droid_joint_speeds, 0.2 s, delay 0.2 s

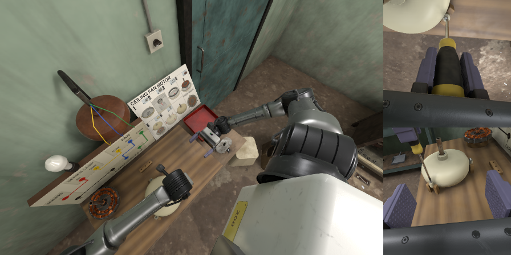R joints -17 62 -33 106 -20 46 -133, 277 -253 1000, 26 96 -9, 96 -26 0, 94. L joints 56 8 -100 119 -126 94 93, 248 -56 1024, 0 0 -100, -32 -95 0, 29. Torso joints 547. Base. Camera 193 -52 1675, 23 -37 -90, -85 -53 0

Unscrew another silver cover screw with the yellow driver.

[-0.01, 0.02, 0.01, 0.03, 0.01, -0.01, 0.00, 0.00, 0.33, -0.09, -0.26, 0.02, 0.18, -0.29, -1.92, 1.00, -0.009, 0.000, 0.000, 0.00]
